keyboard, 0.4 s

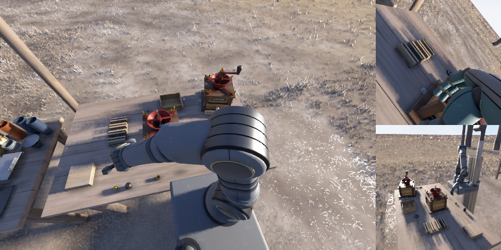R -223 561 256, 0 100 1, -34 -1 94, 44, tips 12 11 105, 17 67 105, 3 67 105. Base. Head -11 54. Camera 1525, 0 81 58, 100 0 0

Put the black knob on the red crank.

> a37 f60 s64 q4
